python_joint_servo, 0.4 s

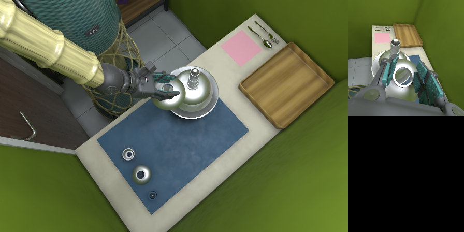R joints 156 3 24 137 122 -24 16, 557 81 409, 33 67 -67, 90 -45 0, 48. Torso joints 752. Camera 780 -78 1116, -18 15 -97, 63 78 0
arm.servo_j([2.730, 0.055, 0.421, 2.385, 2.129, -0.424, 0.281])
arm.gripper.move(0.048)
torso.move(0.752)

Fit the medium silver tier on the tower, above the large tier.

arm.servo_j([2.761, 0.047, 0.598, 2.288, 2.116, -0.270, 0.431])
arm.gripper.move(0.035)
